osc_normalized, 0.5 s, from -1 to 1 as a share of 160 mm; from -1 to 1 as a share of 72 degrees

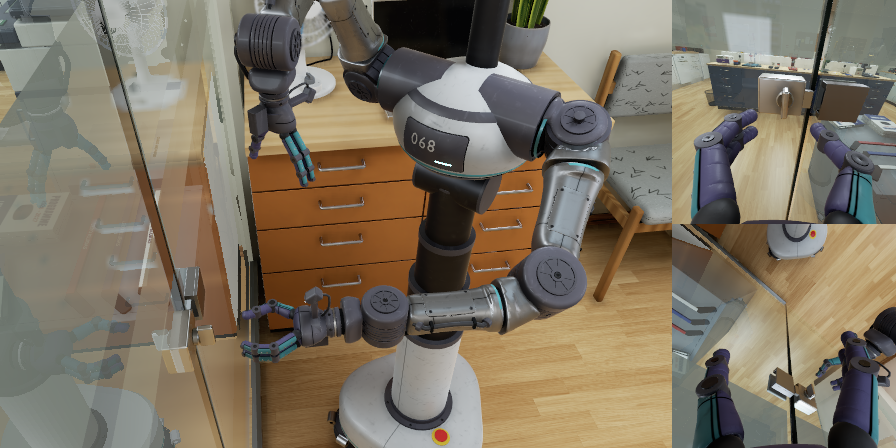R 352 -112 1186, 0 0 -100, 0 100 0, 83, tips 0 -50 96, 8 49 97, -8 49 97. L 519 -23 1060, 71 -71 0, -71 -71 0, 41, tips 0 27 96, 8 -26 97, -8 -26 97. Camera 796 328 1608, -60 -46 -65, -61 79 0

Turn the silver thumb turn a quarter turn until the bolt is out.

[0.000, -0.001, 0.000, 0.000, 0.000, 0.000, -1.00, 0.000, 0.000, 0.000, 0.000, 0.000, 0.000, 0.000, 0.000, 0.000, 0.094, -0.097, 0.004, -0.005, -0.004, 0.000, 0.27, 0.000, -0.040, 0.002, 0.000, 0.033, 0.000, 0.000, 0.033, 0.000]
